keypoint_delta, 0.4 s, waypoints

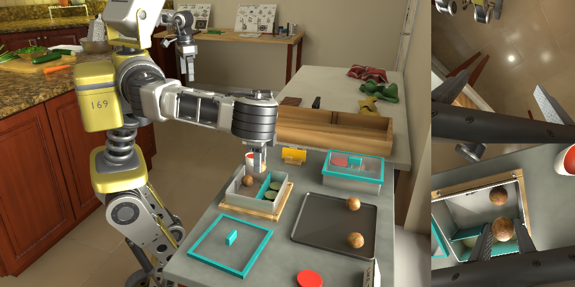R 115 550 930, 0 100 0, 41 0 91, 34. L -127 387 1388, 0 100 0, -32 0 95, 110. Base. Camera 637, -2 45 89, 100 4 0

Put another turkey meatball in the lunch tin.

R499531499503500504499500496 L501500500 B501500500
